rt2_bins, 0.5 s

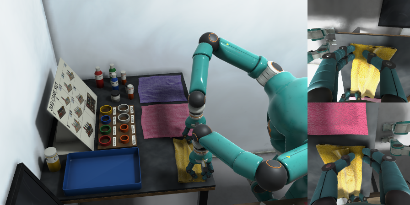R 487 -91 22, 0 1 -100, -100 6 0, 17, tips 0 -18 145, 12 16 146, -12 16 147. L 519 109 21, -2 -1 -100, 100 -8 -2, 17, tips 0 17 145, 12 -17 147, -12 -16 147. Base. Camera 828 978 1110, -12 -78 -61, -99 17 -3

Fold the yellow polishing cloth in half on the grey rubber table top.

0 128 128 123 128 128 128 220 128 128 128 128 128 128 128 128 128 128 128 124 128 128 128 218 128 129 129 128 128 128 128 128 128 128 128 128
